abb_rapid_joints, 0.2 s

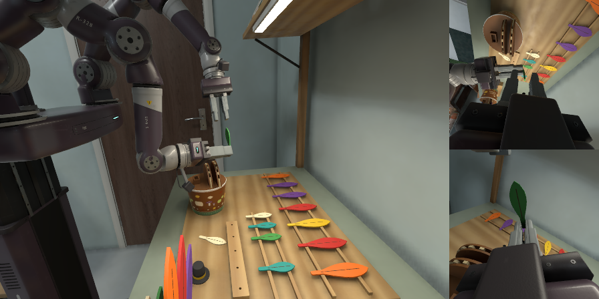R joints -24 43 65 79 1 -91 -31, 497 -4 215, 92 38 -10, 38 -77 52, 8. L joints -6 28 16 97 31 36 81, 487 75 310, 9 -32 -94, 98 17 3, 24. Torso joints 873. Base. Camera 474 -621 413, 2 96 -30, 100 -5 -6
T_ROB_R: MoveAbsJ [-23.5,42.9,64.9,79.2,1.1,-91.2,-31.1], vmax, fine, tool0;
T_ROB_R: g_MoveTo 7.7;
T_ROB_L: MoveAbsJ [-6.1,27.7,15.6,97.0,31.3,36.4,80.9], vmax, fine, tool0;
T_ROB_L: g_MoveTo 23.9;
Set_torso [872.9];
Set_base [0.0,0.0,0.0];

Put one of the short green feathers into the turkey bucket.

T_ROB_R: MoveAbsJ [-23.7,45.4,65.2,76.4,0.7,-94.3,-32.0], vmax, fine, tool0;
T_ROB_R: g_MoveTo 0.0;
T_ROB_L: MoveAbsJ [-7.4,29.8,14.6,95.0,35.1,37.7,90.4], vmax, fine, tool0;
Set_base [0.0,0.2,0.0];
